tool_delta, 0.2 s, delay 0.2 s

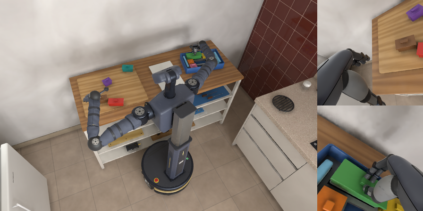R 374 1481 1802, -1 100 4, -22 -4 98, 10, tips 15 36 123, 24 61 125, 5 61 124, -10 43 56, -22 42 51. L -466 1330 1029, 0 100 0, 70 0 -72, 96, tips 15 12 123, 21 -106 124, 4 -106 125, -13 -107 122, -28 -104 102. Base. Camera 1572, 1 79 61, 100 -1 0

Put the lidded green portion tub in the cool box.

R501499520500500500490t502524490i498487495m500487494r500500500l501499501 L499500500 B500500500
